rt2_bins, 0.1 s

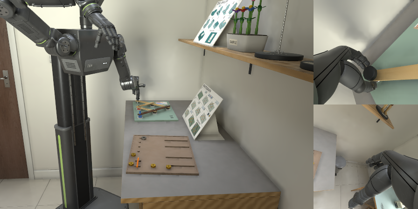R 453 -306 582, 0 0 -100, 100 0 0, 81, tips 13 -10 103, 18 89 104, 3 90 105, -11 90 102, -24 88 86. L -84 696 61, 1 1 -100, 47 -88 0, 39, tips 13 -14 105, 20 -65 106, 5 -65 105, -8 -34 52, -18 -33 47. Base. Camera 1067 -1019 657, -46 83 -30, 87 50 3

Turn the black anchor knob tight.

0 128 128 128 128 128 128 0 128 128 128 128 128 128 128 128 128 128 128 128 128 128 128 128 128 128 128 128 171 132 128 128 128 128 128 128 128 128 128 128 128 129 128 128 128 128 128 128
